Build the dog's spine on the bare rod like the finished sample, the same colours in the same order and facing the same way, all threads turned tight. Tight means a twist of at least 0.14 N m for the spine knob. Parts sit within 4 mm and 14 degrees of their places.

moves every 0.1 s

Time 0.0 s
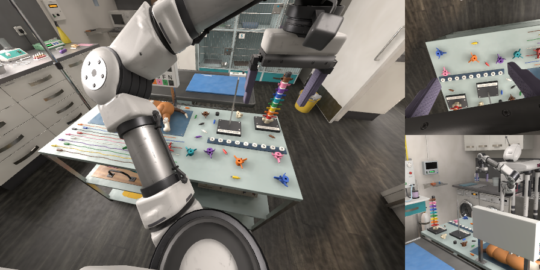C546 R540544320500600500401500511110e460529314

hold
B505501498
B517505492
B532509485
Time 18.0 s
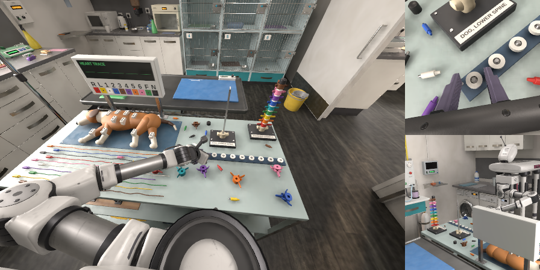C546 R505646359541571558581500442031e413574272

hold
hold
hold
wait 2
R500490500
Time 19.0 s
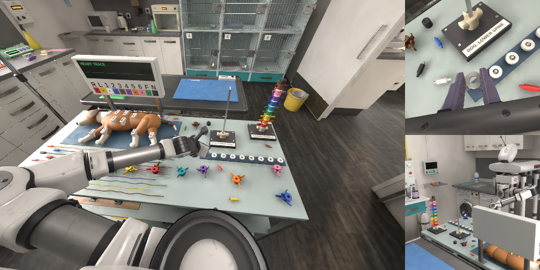C546 R505631360541571557581500442025e415560272

R502448513e507469496
R502448517e504485497
R501450520e501500502
R501451522e502498506
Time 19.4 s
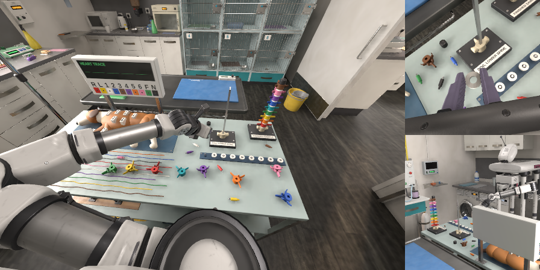C546 R505609368541571558581500442025e417551271

R502451523
R503451523500501500500
R503451523e506497516
R502451523e505504519
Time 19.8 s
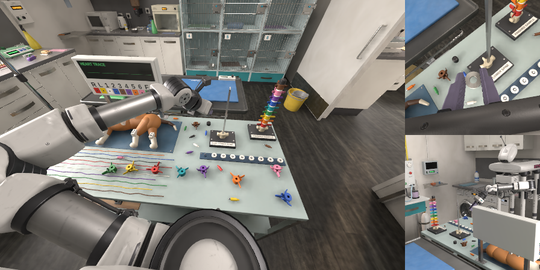C546 R506589377541571557581500441025e420548276

R502451524e508499521
R506453525
R512456525e516491528
R519466524e517498533
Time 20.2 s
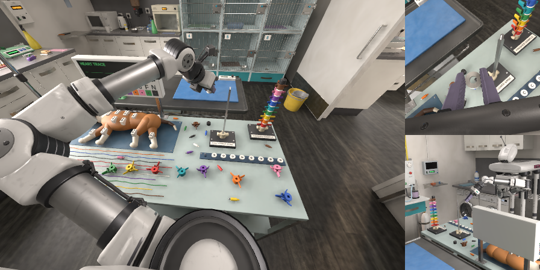C546 R510569388541571557581500441025e425546287

R524478523e519498533
R525489519e517501529
R521496513e513507524
R512500506e506508514
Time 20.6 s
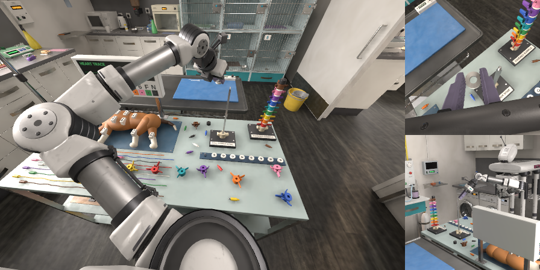C546 R519565394541571557581500441025e431547299

R504500502
R501500500
hold
hold
hold
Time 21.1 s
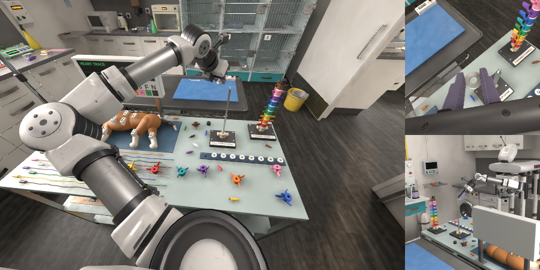C546 R520565395541571557581500441025e432548300

R513501494
R526501488
R526502488e507496507
R517503492e504504508
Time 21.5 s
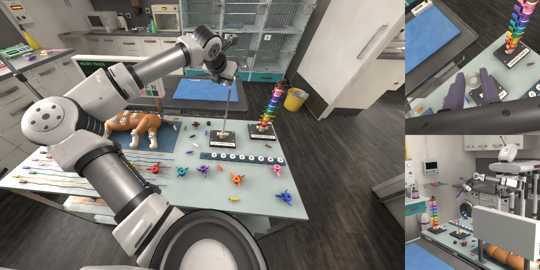C546 R528566391541571557581500441025e434546302

R508506497e501510507
R503510499e499512505
R500515500e497512503
R499522500
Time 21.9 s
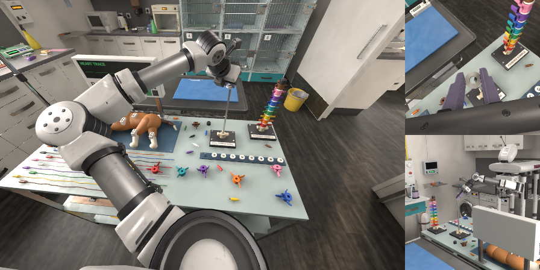C546 R530568390542569558581500441025e434550304

R499538500
R500555500
R498561502
R497556502
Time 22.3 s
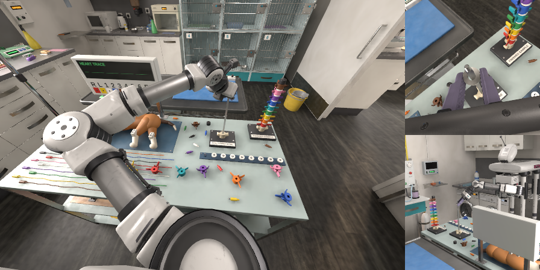C546 R530585390542570557581500441024e432557304

R497552502
R497553502
R497554502
R496553502
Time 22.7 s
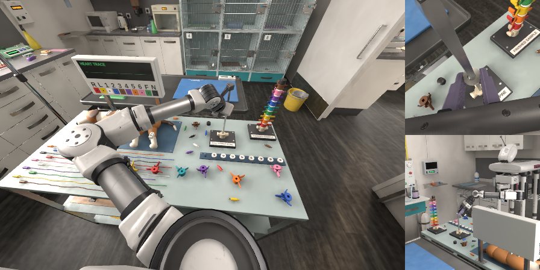C546 R531606390542571557581500441024e430567306

R496553502
R496553502
R496549503
R496543502
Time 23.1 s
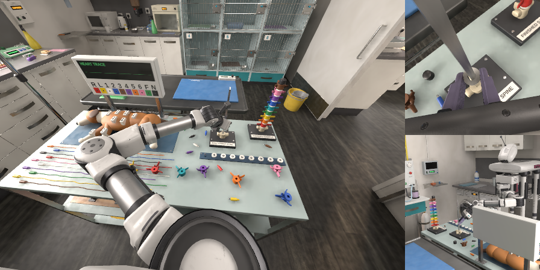C546 R531627390542571557580500441024e430579306

R496532502
R496523503
R496515503
R496510502
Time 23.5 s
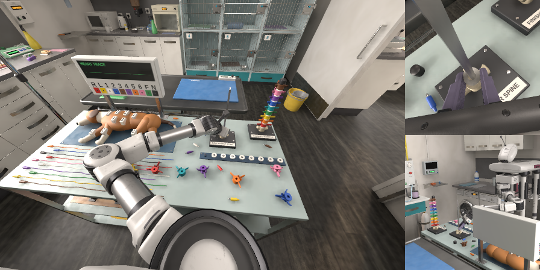C546 R531637390543570557580500440024e430586306

R496506502
hold
hold
R500500500500500500500
hold
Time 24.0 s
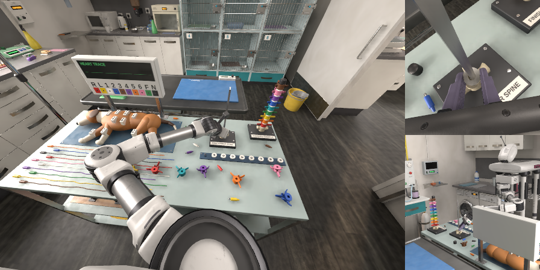C546 R531638389542571557580500440024e430587306

hold
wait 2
R499500501500500500515
R497501502500499500500
R496501502
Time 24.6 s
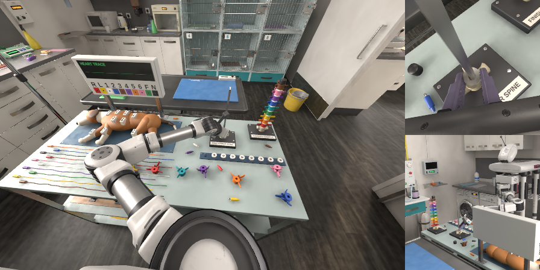C546 R530638390542571557581500441031e430587306

hold
hold
hold
R496493495
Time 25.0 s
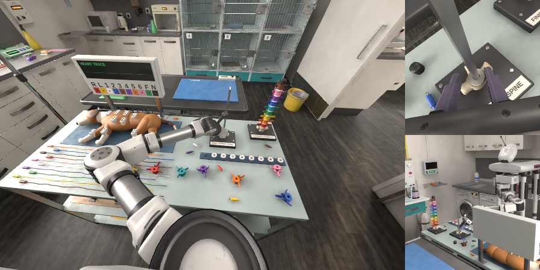C546 R530638390542571557581500441039e430587306

R491486488
R483479480500502501500
R475477475500504501500
R466480473500509500500
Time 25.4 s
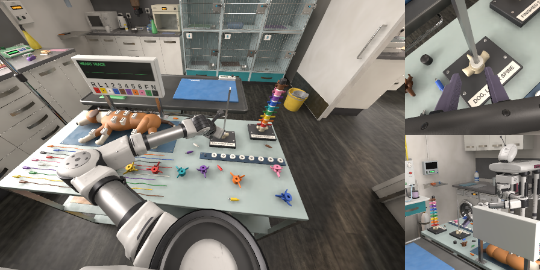C546 R521629381543571556578501438039e423581297

R459486472500513499540
R455493473499516500500
R454498475499518500500
R454501478500519500500
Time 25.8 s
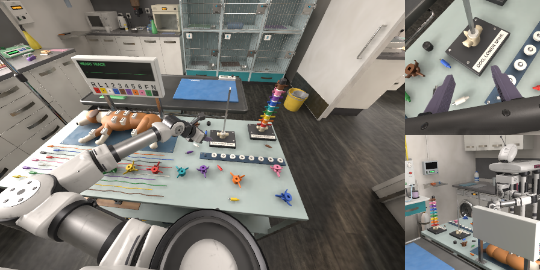C546 R502627371555571544562500422067e414575276

R454503479500520499500
R454504479500520499500
R454504479500520499500
R454504479500520500500
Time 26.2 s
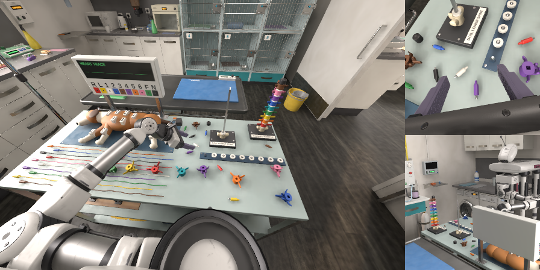C546 R483628362565571527538500408079e411587262

R454504479500520500500
R454505479500519500500
R454505479500519500500
R453505479499520500500
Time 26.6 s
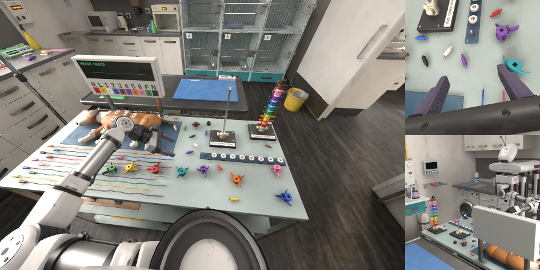C546 R463630353570571509512501401079e412592257

R453506479499520500500
R456508479500519500500
R459512479500518500500
R467517481499516500500
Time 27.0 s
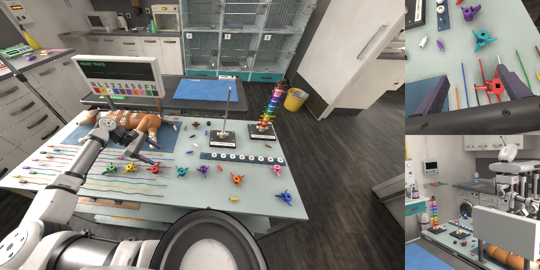C546 R445633344570570490485501401079e412593259

R477521485499513501500
R489523489500509501500
R498521493
R502513497500502500500
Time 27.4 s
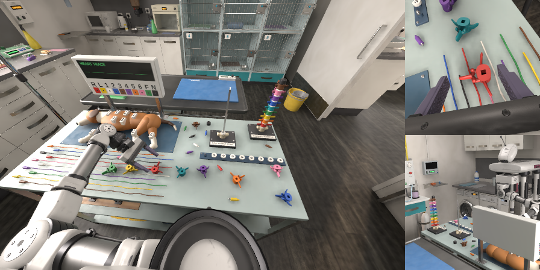C546 R441642340569571483475501403079e412596260

R502505499
hold
hold
R503508499499499500500
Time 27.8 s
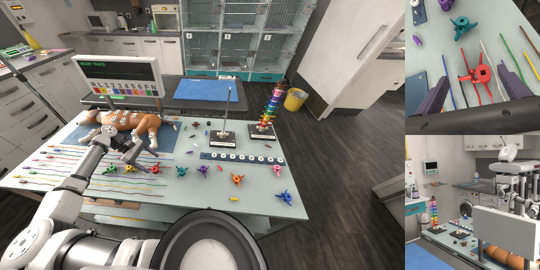C546 R442643340569571482474500403079e413596260

R506515499499498500500
R508517499500498500500
R506513499501499501460
R503508499500499500460
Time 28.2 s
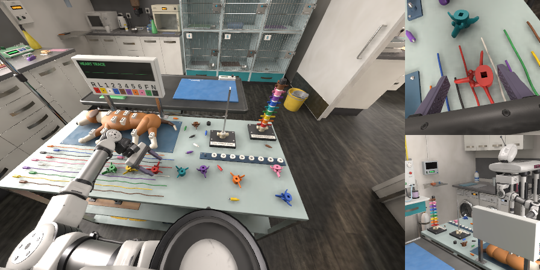C546 R444649340569571484476500403079e413600259

R501504500500500500460
R500501500500500500500
hold
R500500500500500500460
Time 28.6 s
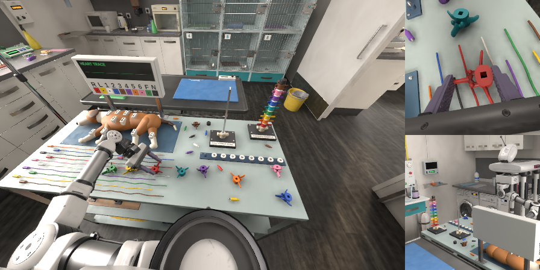C546 R445649339569571484477500403060e413600259

R500500500500500500490
R500500500500500500490
R500500500500500500490
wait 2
R500489500
R501478501
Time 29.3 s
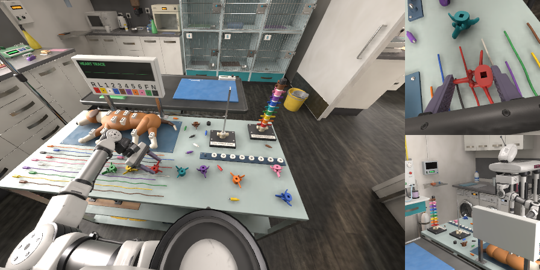C546 R445647340569571484477500403060e413600259

R507466502500502502500
R514459505501505503500
R524457509501508504500e498473518
R532460513501510504500e500472525
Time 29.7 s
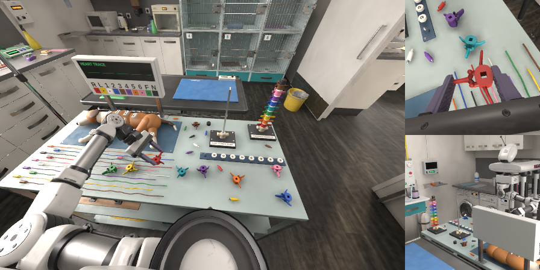C546 R452630342564574479469500405060e412591262

R538464516501510504500
R540467517501509503500
R542469518501507502500
R542470519501505501500
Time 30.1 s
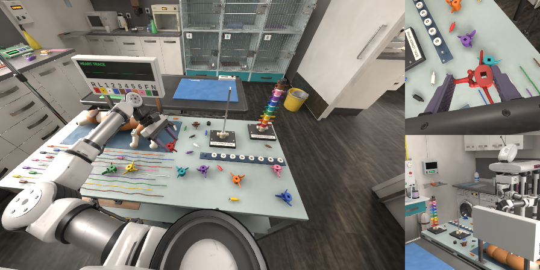C546 R469616350557577473457500410060e414581276

R542468520500502499500
R542467520499500497500
R541466520499498496500
R541465520498496496500e514483527
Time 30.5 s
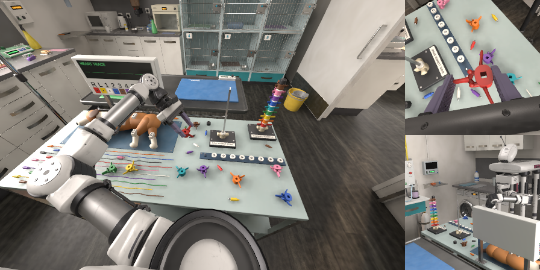C546 R487602358560575472458500409060e419575289

R540464521498494495500e514484525
R540463521498493494500e514485522
R540462520498492493500
R539461519498491493500
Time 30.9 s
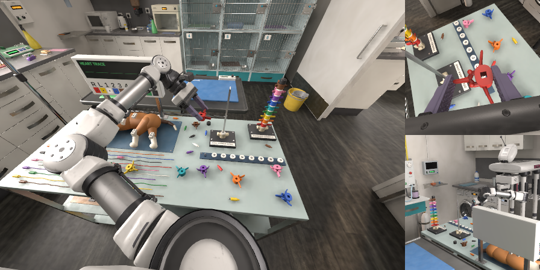C546 R504586366569569476467500405060e425568299

R539459519499490494500
R538460517499489496500
R536461514500489499500
R534465513501489502500
